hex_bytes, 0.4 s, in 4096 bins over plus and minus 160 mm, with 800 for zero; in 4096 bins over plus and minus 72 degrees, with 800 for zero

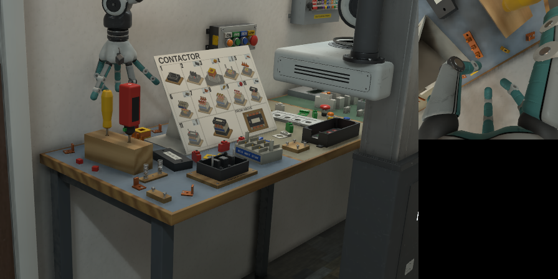R -245 380 1623, -1 100 9, -73 -6 68, 52, tips 0 -34 147, 113 -36 129, 20 27 147, -20 28 147, -113 -36 129. Base. Camera 548, 1 30 95, 100 -4 0

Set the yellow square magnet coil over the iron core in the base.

44D89BB117FF804801ABC800800800800800800800800800800800800800800800800800800
